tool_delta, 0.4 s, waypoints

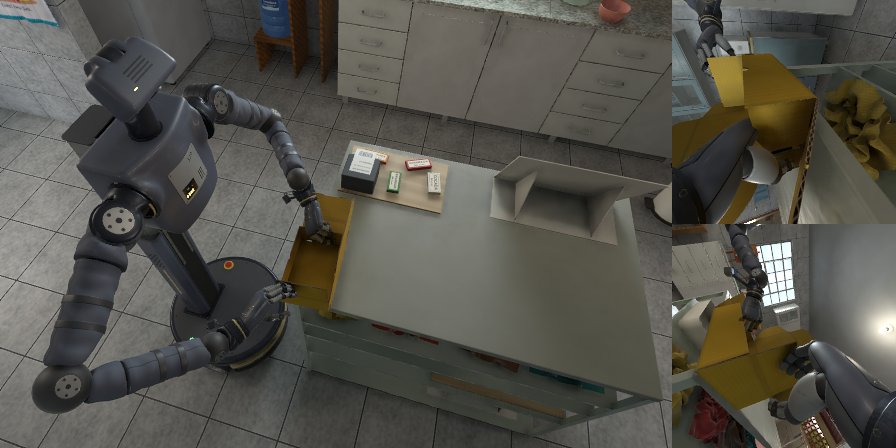R -126 1021 435, 81 53 25, 16 -62 77, 46, tips 15 16 124, 21 77 125, 4 77 125, -13 78 122, -28 80 109. L -6 1099 694, 75 63 -21, 27 1 96, 0, tips 17 -41 124, 26 -53 125, 7 -53 124, -11 -43 56, -22 -42 51. Base. Camera 2002, 1 83 56, 100 -1 0

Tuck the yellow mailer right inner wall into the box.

R501504502500501500501t500500500i500501501m500500501r500500500 L504501503500499501500t505470485i493519491m499510494r500500500l500500500 B500500500
